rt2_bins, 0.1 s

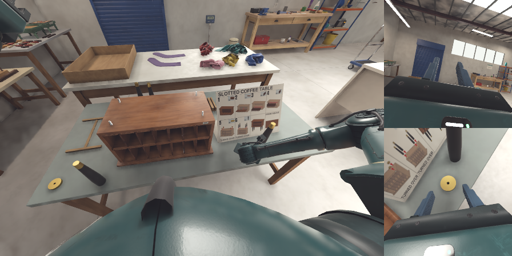R 411 -363 70, 44 -48 -76, -73 -68 0, 68. L 521 260 667, 89 -9 46, -10 -100 0, 42. Base. Head -11 47. Camera 107 -15 645, 67 -13 -73, -18 -98 0

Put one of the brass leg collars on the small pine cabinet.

0 132 124 122 129 128 129 96 128 128 128 128 128 128 158 128 128 128 128 128
